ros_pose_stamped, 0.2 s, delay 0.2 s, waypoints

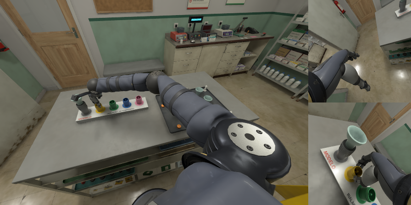R 732 -96 82, 1 -1 -100, 100 8 1, 31, tips 15 23 124, 24 68 125, 6 68 126, -10 43 56, -22 42 51. L 350 505 296, 0 0 -100, -100 0 0, 96, tips 15 12 123, 21 -106 124, 4 -106 125, -13 -107 122, -28 -104 102. Base. Head -41 45. Camera 113 -53 591, 54 -46 -70, -65 -76 0
right_pose: {position: {x: 0.7321, y: -0.0959, z: 0.0816}, orientation: {x: 0.678, y: 0.735, z: -0.001, w: 0.006}}
right_gripper: {position: 0.0305}
right_thumb: {thumb_x: 0.0150, thumb_y: 0.0227, thumb_z: 0.1242}
right_index: {index_x: 0.0239, index_y: 0.0681, index_z: 0.1253}
right_middle: {middle_x: 0.0064, middle_y: 0.0683, middle_z: 0.1260}
right_ring: {ring_x: -0.0098, ring_y: 0.0433, ring_z: 0.0559}
right_little: {little_x: -0.0220, little_y: 0.0421, little_z: 0.0512}
left_pose: {position: {x: 0.3504, y: 0.5052, z: 0.2957}, orientation: {x: 0.707, y: -0.707, z: -0.001, w: 0.000}}
left_gripper: {position: 0.0960}
left_thumb: {thumb_x: 0.0150, thumb_y: 0.0120, thumb_z: 0.1231}
left_index: {index_x: 0.0211, index_y: -0.1057, index_z: 0.1242}
left_middle: {middle_x: 0.0040, middle_y: -0.1062, middle_z: 0.1253}
left_ring: {ring_x: -0.0126, ring_y: -0.1069, ring_z: 0.1215}
left_little: {little_x: -0.0282, little_y: -0.1044, little_z: 0.1022}
base: {forward: 0.0000, left: 0.0000, turn_left: 0.000}
head: {pan: -0.708, tilt: 0.781}

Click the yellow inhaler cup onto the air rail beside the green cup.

right_pose: {position: {x: 0.7135, y: -0.1371, z: 0.1011}, orientation: {x: 0.678, y: 0.735, z: 0.000, w: 0.001}}
right_gripper: {position: 0.0531}
right_thumb: {thumb_x: 0.0149, thumb_y: 0.0105, thumb_z: 0.1243}
right_index: {index_x: 0.0234, index_y: 0.0835, index_z: 0.1255}
right_middle: {middle_x: 0.0064, middle_y: 0.0824, middle_z: 0.1261}
right_ring: {ring_x: -0.0098, ring_y: 0.0433, ring_z: 0.0599}
right_little: {little_x: -0.0210, little_y: 0.0401, little_z: 0.0562}
left_pose: {position: {x: 0.3493, y: 0.5056, z: 0.2953}, orientation: {x: 0.707, y: -0.707, z: 0.000, w: 0.000}}
base: {forward: 0.0000, left: 0.0000, turn_left: -0.001}
head: {pan: -0.704, tilt: 0.781}
